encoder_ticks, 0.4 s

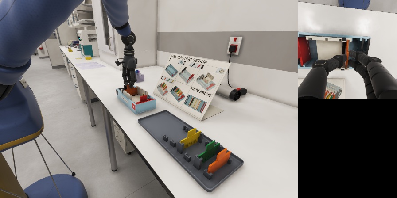R joints -40 139 49 122 -62 28 83, 647 -226 107, 1 8 -100, 12 99 8, 0, tips 0 -11 176, 15 11 178, -15 10 178. Torso joints 554. Base. Camera 199 -951 397, 58 70 -42, 77 -64 -1
1595,3635,2601,3432,1342,2371,2987,0,0,-11,176,15,11,178,-15,10,178,554,0,0,2048

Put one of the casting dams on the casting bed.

1596,3635,2601,3431,1342,2372,2987,4,0,-14,176,15,13,178,-15,13,178,554,0,0,2048
